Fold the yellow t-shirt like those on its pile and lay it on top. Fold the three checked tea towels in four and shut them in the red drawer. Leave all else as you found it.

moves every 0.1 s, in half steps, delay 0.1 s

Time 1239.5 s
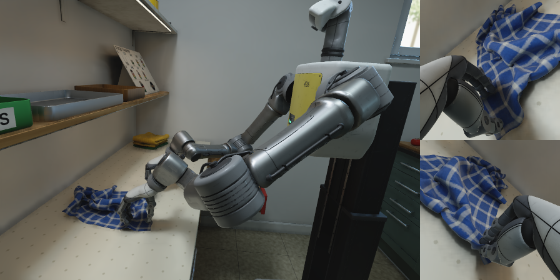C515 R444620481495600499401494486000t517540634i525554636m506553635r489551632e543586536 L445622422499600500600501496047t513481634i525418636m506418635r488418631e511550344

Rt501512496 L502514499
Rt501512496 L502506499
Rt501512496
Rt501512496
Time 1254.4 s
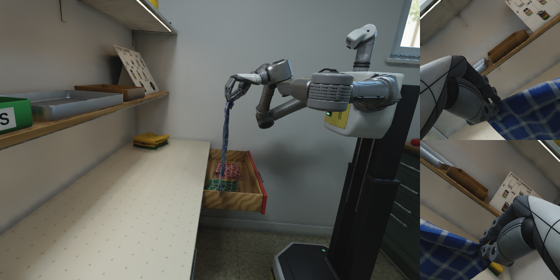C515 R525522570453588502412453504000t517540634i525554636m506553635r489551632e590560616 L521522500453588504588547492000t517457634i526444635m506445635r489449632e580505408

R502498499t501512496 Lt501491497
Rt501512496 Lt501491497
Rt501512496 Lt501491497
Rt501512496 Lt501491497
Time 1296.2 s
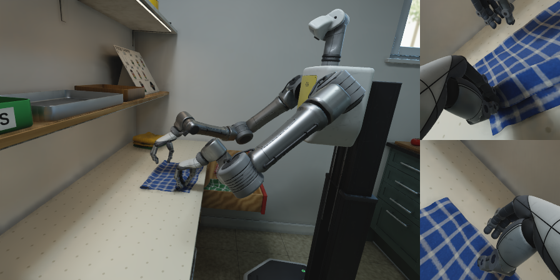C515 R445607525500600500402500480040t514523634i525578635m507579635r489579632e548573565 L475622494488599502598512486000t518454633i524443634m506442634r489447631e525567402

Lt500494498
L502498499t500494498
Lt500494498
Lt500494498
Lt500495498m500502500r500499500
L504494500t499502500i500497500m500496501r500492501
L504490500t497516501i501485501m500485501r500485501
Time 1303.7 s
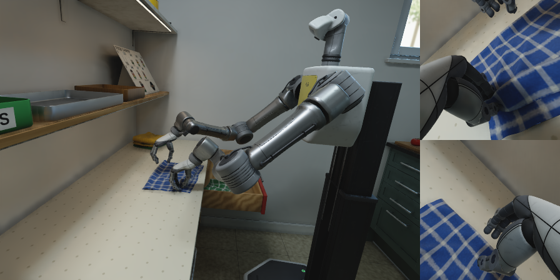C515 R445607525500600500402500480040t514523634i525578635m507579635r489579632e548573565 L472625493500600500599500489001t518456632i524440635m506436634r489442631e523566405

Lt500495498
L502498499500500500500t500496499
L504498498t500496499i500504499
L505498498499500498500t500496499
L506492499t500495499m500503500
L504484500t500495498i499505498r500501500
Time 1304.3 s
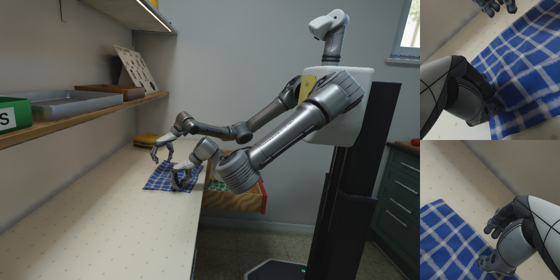C515 R445607525500600500402500480040t514523634i525578635m507579635r489579632e548573565 L472625493500600500599500489001t518456632i524440635m506438634r489442631e523566405

L502480499t500495498
L502478499t500494498i499506498m500503499
L500480500t500494498r500501500
L500482500t500494498
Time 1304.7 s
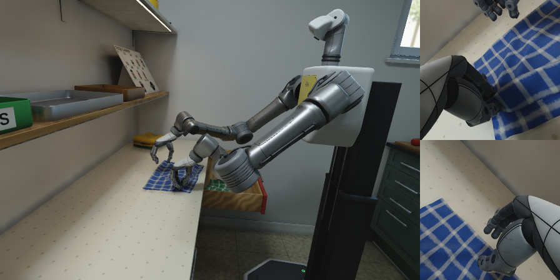C515 R445607525500600500402500480040t514523634i525578635m507579635r489579632e548573565 L473622493501600500599499489000t518456632i524440635m506439635r489443631e522565405

L503486501t500494498
L503490501t500494498
Lt500494498
Lt500494498
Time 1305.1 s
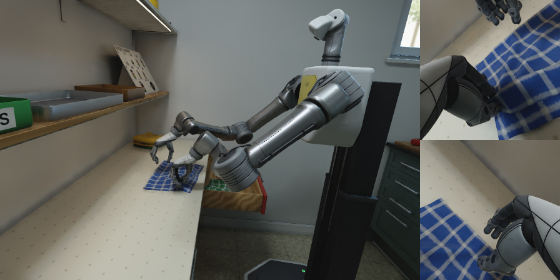C515 R445607525500600500402500480040t514523634i525578635m507579635r489579632e548573565 L473619493501600500599499489000t518456633i524441635m506439635r489444631e522564404

Lt500494498
Lt500494498
Lt500494498
L502494499502500504500t500494498
L500488500501502508500t500494498
L499484498501502511500t500494498
L497482499501502513500t500494498
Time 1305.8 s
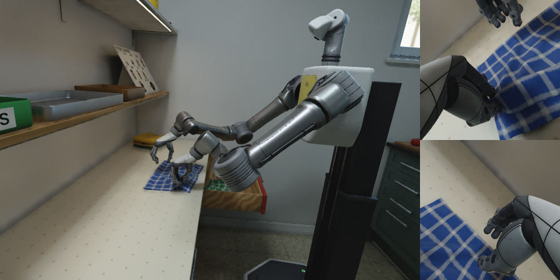C515 R445607525500600500402500480040t514523634i525578635m507579635r489579632e548573565 L472618493498600500599502489000t518456633i524441635m506439635r489444631e522564404

L497482499503502516500t500494498
L497480499503502516500t500494498e499496492
L497482499502502514500t500494498
L497484499501502513500t500494498
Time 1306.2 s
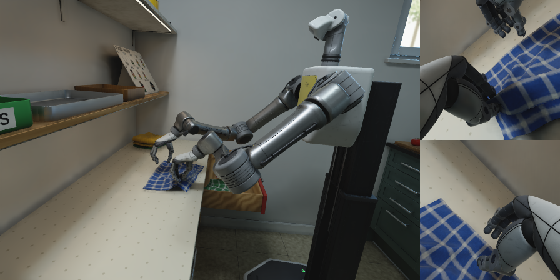C515 R445607525500600500402500480040t514523634i525578635m507579635r489579632e548573565 L471614493487599502598513487000t518456633i524441635m506439635r489444631e522564402

L500488500502502510500t500494498
L500490500501502506500t500494498
Lt500494498
L502498499501500502500t500494498
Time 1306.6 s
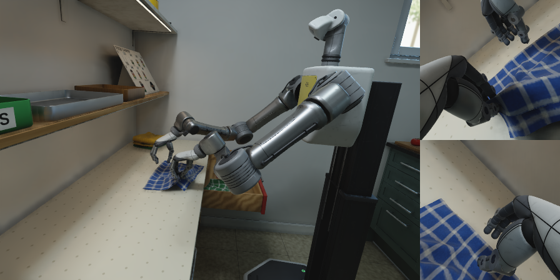C515 R445607525500600500402500480040t514523634i525578635m507579635r489579632e548573565 L470611493480598503597520486000t518456633i524441635m506439635r489444631e523563401

Lt500494498
Lt500494498
Lt500494498
R499498498 Lt500494498
R492498493 L503498501500500504500t500494498
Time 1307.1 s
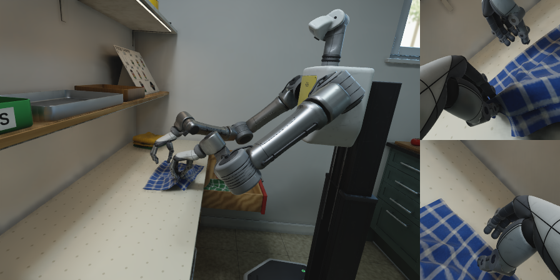C515 R445607525500600500402500480040t514523634i525578635m507579635r489579632e548573565 L470611493479598503597521486000t518456633i524441635m506439635r489444631e523564401

R484498483500502500500 L503500501501502511500t500494498
R475498474 L502504499502502514500t500494498
R471500469500504500500 L503504497504502518500t500494498
R471502465501504502500e468472473 L504504498505502520500t500494498
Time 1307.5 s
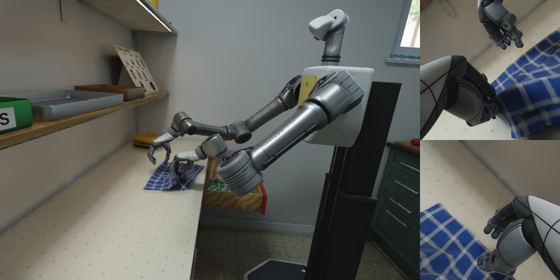C515 R441607522501600500402501481040t514523634i525578635m507579635r489579632e545571561 L470612493473596504595527485000t518456633i524441635m506439635r489444631e524565400

R472504462501504502500e468468477 L504508498503502521500t500494498
R475504465499504503500e471474469 L503510501504502523500t500494498
R481506463499504503500e478482462 L503510501504502523500t500494498
R487506462499504503500 L504510498504502523500t500494498
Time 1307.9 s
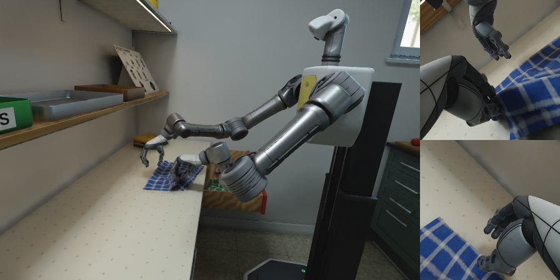C515 R434608514501600500401501484040t514523634i525578635m507579635r489579632e539566555 L469613493459591507590542485000t518456633i524441635m506439635r489444631e528569399

R494508463501504502500 L504510498503502521500t500494498
R499510463501504502500 L502512499503502512500t500494498e503506503
R502514462499504503500 L500512500502500505500t500494498
R505518463499504503500 L498512501t500494498
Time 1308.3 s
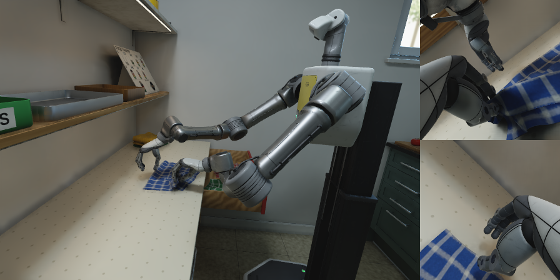C515 R432611505500600500401500487040t514523634i525578635m507579635r489579632e537564548 L469616493447584510583554485000t518456633i524441635m506439635r489444631e531571399

R506522464 L501514502t500494498
R508522465501502502500 L501512502t500494498
R509520472501502502500 L500510500t500494498
R510514478499502503500 L502508499t500494498
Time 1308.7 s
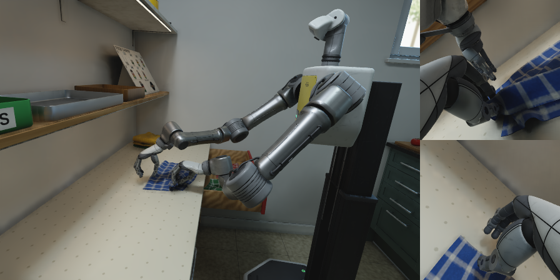C515 R432615497499600500401499489040t514523634i525578635m507579635r489579632e537565541 L468619493446584510582555485000t518456633i524441635m506439635r489444631e531573399

R508510488 L503504501t500494498
Lt500494498
Lt500494498
Lt500494498
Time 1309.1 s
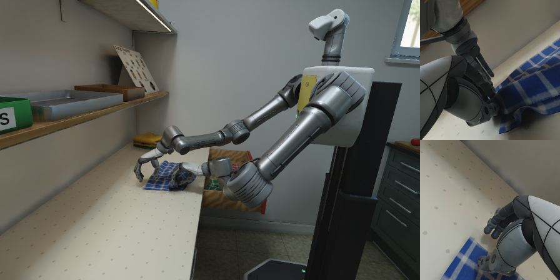C515 R433618494498600500401498490040t514523634i525578635m507579635r489579632e538567539 L468620493446584510582555485000t518456633i524441635m506439635r489444631e532573400

Lt500494498
Lt500494498
Lt500494498
R503502501 Lt500494498
R505510502 Lt500494498
R505516502 Lt500494498
R505518502 Lt500494498
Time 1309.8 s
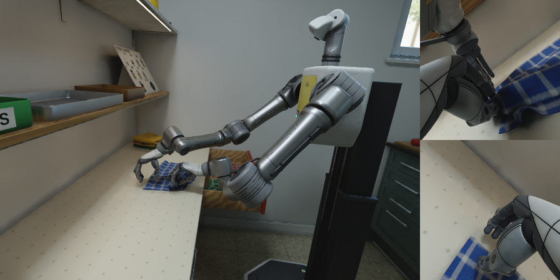C515 R434619494498600500401498490040t514523634i525578635m507579635r489579632e538567538 L468620493446584510583555485000t518456633i524441635m506439635r489444631e532573400

R505518502 Lt500494498
R505516502499500498500 Lt500494498
R505510502 Lt500494498
Lt500494498
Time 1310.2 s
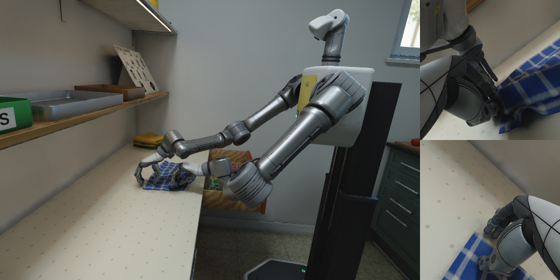C515 R434624494499600500401499490040t514523634i525578635m507579635r489579632e539568537 L468620493446584510583555485000t518456633i524441635m506439635r489444631e532573400

Lt500494498
Lt500494498
R503498501 Lt500494498
R503500501 Lt500494498
R503502501 Lt500494498
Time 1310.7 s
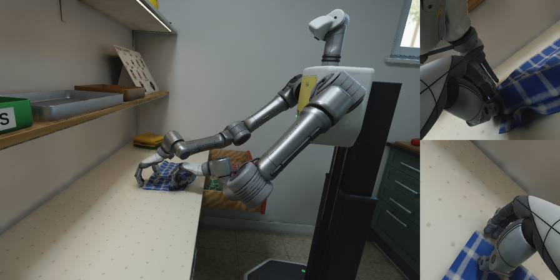C515 R434624494499600500401499490040t514523634i525578635m507579635r489579632e539568537 L468620493446584510583555485000t518456633i524441635m506439635r489444631e532573400

R503504501 Lt500494498
R503506501 Lt500494498
R503506501 Lt500494498
R503508501 Lt500494498
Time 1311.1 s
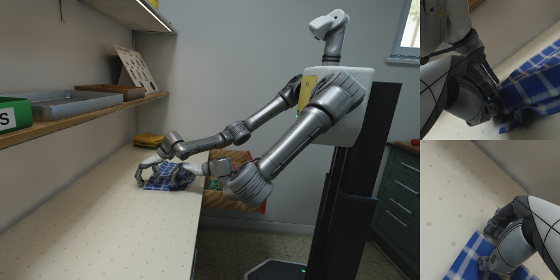C515 R434625494499600500401499490040t514523634i525578635m507579635r489579632e539568537 L468620493446584510582555485000t518456633i524441635m506439635r489444631e532573400

Lt500494498
R503506501 Lt500494498
Lt500494498
R503504501 Lt500494498
Lt500494498
Rt500501500 Lt500494498
Lt500494498
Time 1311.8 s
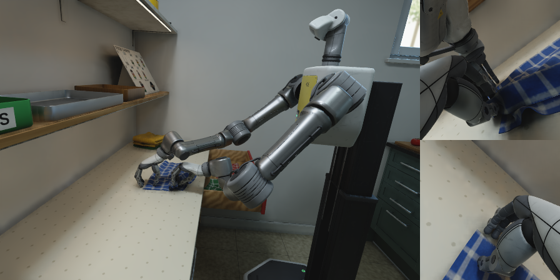C515 R434625494499600500401499490040t514522634i525578635m507579635r489579632e539567536 L468620493446584510582555485000t518456633i524441635m506439635r489444631e532573400

Lt500494498
Lt500494498
Rt501503500i500497500m500497500r500496500 Lt500494498
Rt501506500i500493500m500493500r500493500 Lt500494498
Rt502510500i500490500m500491500r500490500 Lt500494498
Rt502512500i500489500m500490500r500489500 Lt500494498
Rt500500499m500489500r500494500 Lt500494498
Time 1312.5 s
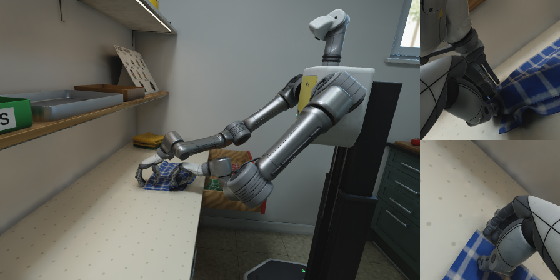C515 R434625494499600500401499490032t514523635i525572636m507573635r489572632e539567537 L468620493446584510582555485000t518456633i524441635m506439635r489444631e532573400

Rt500498499i499494500m500495500r500494500 L500500500t500494498
Rt500502500i499498500r500496500 Lt500494498
Rt501511499i499497499m500501499r500495500 Lt500494498
Rt502518497i499494497m500499498 Lt500494498
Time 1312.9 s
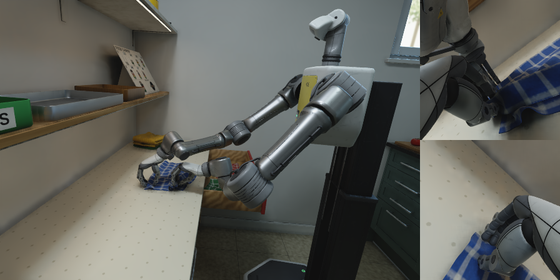C515 R434625494499600500401499490024t514524634i525564636m507564635r489564632e539567536 L468620493446584510583555485000t518456633i524441635m506439635r489444631e532573400

Rt502523494i499491496m500496498r500497500 Lt500494498
Rt502518495 Lt500494498
R503504501t500509498i500496499 Lt500494498
R504502500t499506499m500498500 Lt500494498
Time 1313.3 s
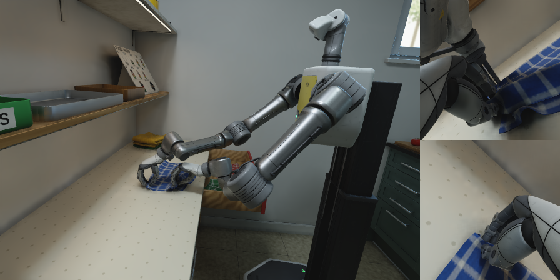C515 R434626494499600500401499490002t517542631i524558633m507562633r489560632e539567536 L468620493446584510583555485000t518456633i524441635m506439635r489444631e532573400

R504504500t500506498i499496499m500497500r500499500 Lt500494498
R504506500t500507498i499494499m500496500r500497500 Lt500494498
Rt500507498 Lt500494498
R504508500t500508498m499496499 Lt500494498
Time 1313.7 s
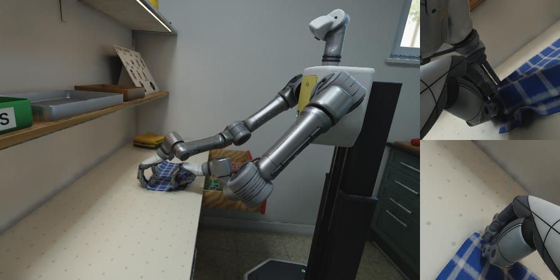C515 R434626494499600500401498490001t517542631i524558634m507561634r489558632e539568536 L468620493446584510582555485000t518456633i524441635m506439635r489444631e532573400

R504508500t500509497i499493498m499495499r500498499 Lt500494498
Rt500510497 Lt500494498
Rt500509498r500498500 Lt500494498
Rt500509498 Lt500494498
R505506502t500507498i500495498r500498500 Lt500494498
Rt500505499i500495499 Lt500494498
Rt500502499i500496499m500497499 Lt500494498
Rt499501500i500497499 Lt500494498
Rt499500500i500498499r500499500 Lt500494498
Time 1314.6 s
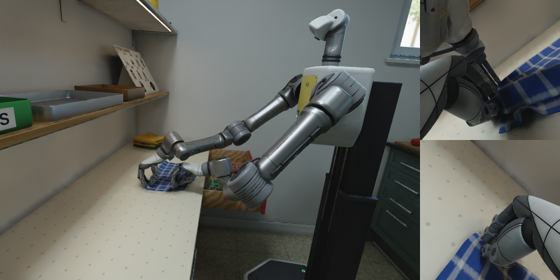C515 R434625494498600500401498490001t517541633i525557635m506559635r489553632e539568537 L468620493446584510582555485000t518456633i524441635m506439635r489444631e532573400

Rt499499501i500499500m500498500 Lt500494498
Rt499500501i500498500 Lt500494498
Rt500504499i499496499m500497499 Lt500494498
Rt500507498i499494498m500495498r500499500 Lt500494498
Rt500508498i499493498r500498500 Lt500494498
Rt500508498 Lt500494498
Rt500508497 Lt500494498
Rt500509497m500494498 Lt500494498
Rt501509497i499493497 Lt500494498
Rt501509497 Lt500494498
R503498501500500500500t501509498 Lt500494498
R504500500t501509498 Lt500494498
R506502499t501509497 Lt500494498
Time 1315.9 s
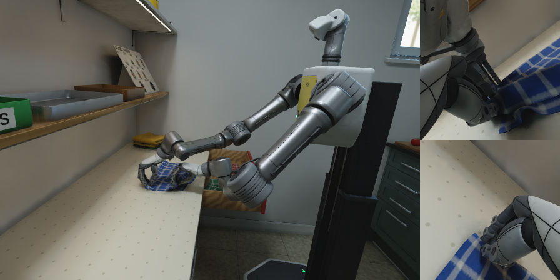C515 R434625494498600500401498490000t517541634i525556635m507558636r489551632e539568537 L468620493446584510583555485000t518456633i524441635m506439635r489444631e532573400

R509496500t501510497 Lt500494498
R507490501t501510497 Lt500494498
R505486502t501510497 Lt500494498
R505484502t501510497 Lt500494498
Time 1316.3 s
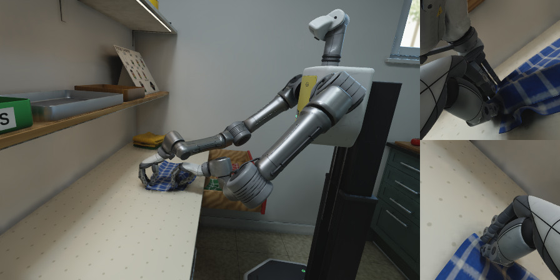C515 R435624494498600500401498490000t517541634i525556635m507558636r489551632e540568537 L468620493446584510583555485000t518456633i524441635m506439635r489444631e532573400

R505488502t501510497 Lt500494498
R503490501t501510497 Lt500494498
Rt501510497 Lt500494498
Rt501510497 Lt500494498
